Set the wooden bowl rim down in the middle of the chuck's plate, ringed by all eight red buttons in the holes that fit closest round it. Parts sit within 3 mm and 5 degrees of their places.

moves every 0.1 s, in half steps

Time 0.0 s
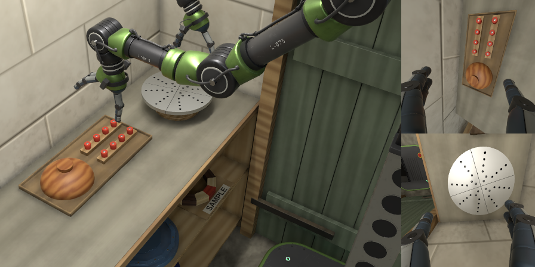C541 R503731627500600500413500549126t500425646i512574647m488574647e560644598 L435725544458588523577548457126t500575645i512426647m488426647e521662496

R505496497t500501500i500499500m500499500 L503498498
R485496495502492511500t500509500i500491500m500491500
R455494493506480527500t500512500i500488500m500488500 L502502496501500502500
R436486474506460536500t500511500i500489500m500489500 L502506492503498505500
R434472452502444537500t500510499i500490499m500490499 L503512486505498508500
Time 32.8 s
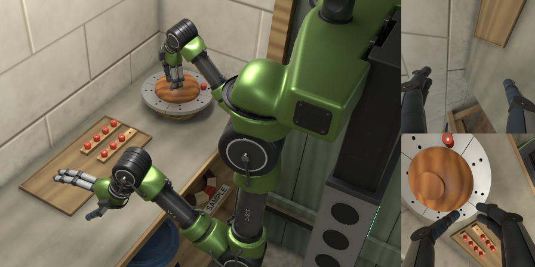C541 R482752606500600500548500412030t500476645i512522647m488522647e552745554 L429748472416546528544589485126t500575645i512426647m488426647e537755436

R399546411500490500500
R399548411501490502500
R399548411499490503500
R399548411499492503500
R399548411498492501500
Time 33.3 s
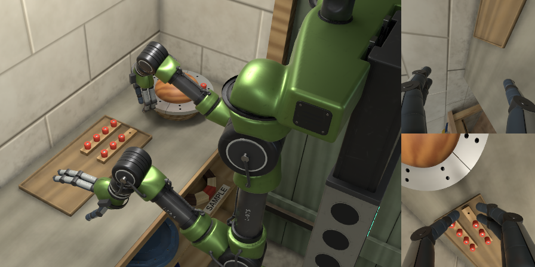C541 R460762587500600500554500416030t500476645i512522647m488522647e544743547 L429748471416546528544589485126t500575645i512426647m488426647e537755436

R408552417500492500500
R420556428501492502500
R442554447499494503500
R469548470499496503500
R487534487
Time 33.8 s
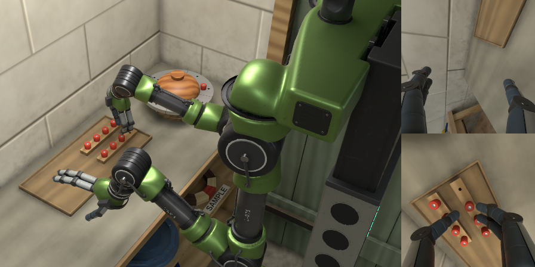C541 R444774573501600500558500418030t500476645i512522647m488522647e536739543 L429748471416546528544589485126t500575645i512426647m488426647e537755436

R499520498
hold
R503502501
hold
hold
R502506499
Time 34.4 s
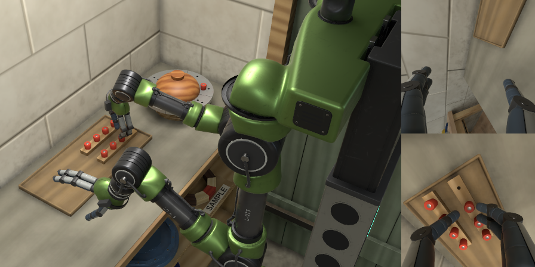C541 R443777573500600500558500419030t500476645i512522647m488522647e537739542 L429748471416546528544589485126t500575645i512426647m488426647e537755436

R502516499
R503526501
R503530501
R503526501
R503520501
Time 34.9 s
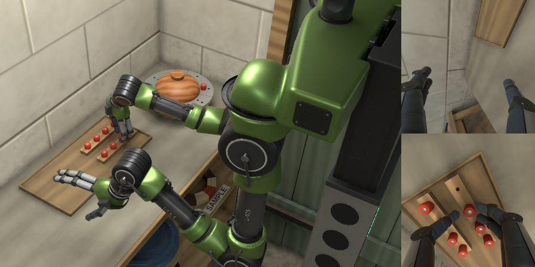C541 R443782573500600500558500419030t500476645i512522647m488522647e538740542 L429748471416546528544589485126t500575645i512426647m488426647e537755436

hold
hold
R502500499
Rt500504501i500495500m500495500
Rt500511501i500494500m500494500
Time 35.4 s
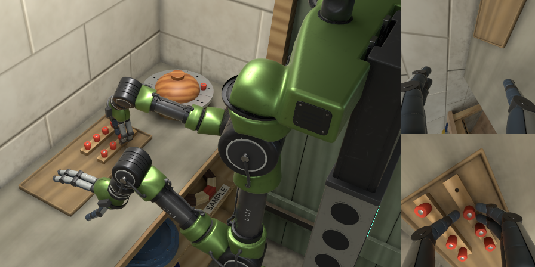C541 R443783573500600500558500419026t500478646i512520647m488521647e538740542 L429748471416546528544589485126t500575645i512426647m488426647e537755436

Rt500511500m500494500
Rt500506500i500494500m500494500
Rt500502499i500499499m500497499
Rt500504498i500496498m500497498
Rt500509497i500495498m500495498
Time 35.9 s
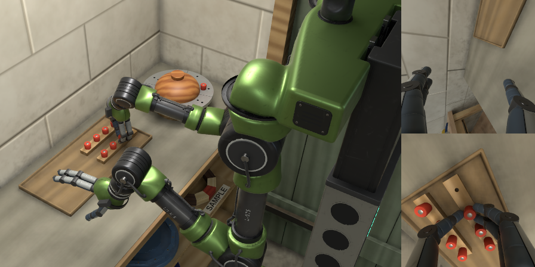C541 R443783573500600500558500419015t500485646i512517646m488516646e538740542 L429748471416546528544589485126t500575645i512426647m488426647e537755436

Rt500507498m500497499
R503496501t500506498m500496499
R503484501
R503468501
R506448506
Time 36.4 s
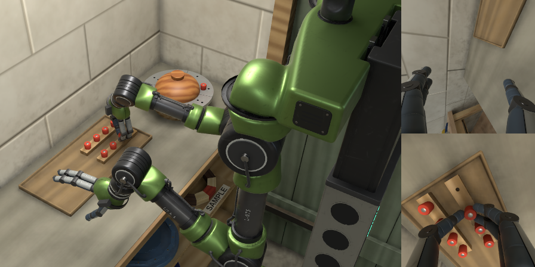C541 R444780573500600500558500419014t500486646i512517647m488516647e538740542 L429748471416546528544589485126t500575645i512426647m488426647e537755436

R514432515
R532426539
R552426562
R567432581
R575436590
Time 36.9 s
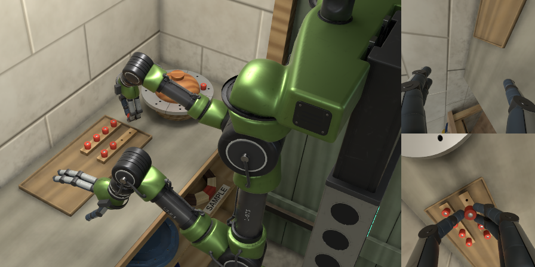C541 R454764585499600500558500419014t500486646i512517647m488516647e541741547 L429748471416546528544589485126t500575645i512426647m488426647e537755436

R577442593t500506498i500494498m500495498
R578450595
R580462594
R577472593
R567488578
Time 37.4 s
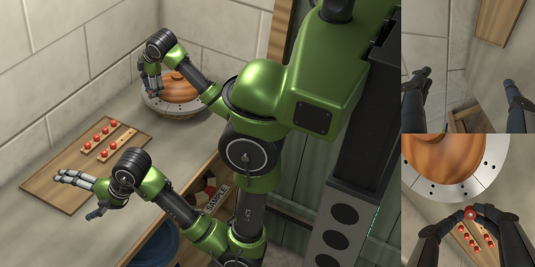C541 R470756605500600500558500419014t500486646i512517647m488516646e547742555 L429748471416546528544589485126t500575645i512426647m488426647e537755436

R552502562
R533514536
R516518518
R506514506
R503510501
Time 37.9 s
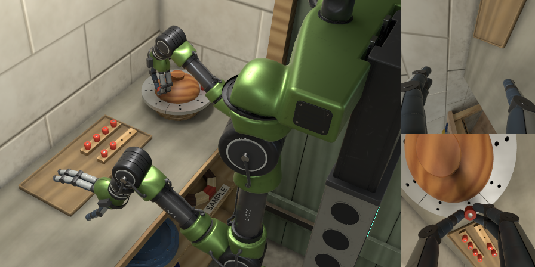C541 R474759610500600500558500419014t500486646i512517647m488516646e549743556 L429748472416546528544589485126t500575645i512426647m488426647e537755436

R502504499500498500500
R502502499
hold
hold
hold
R500510500
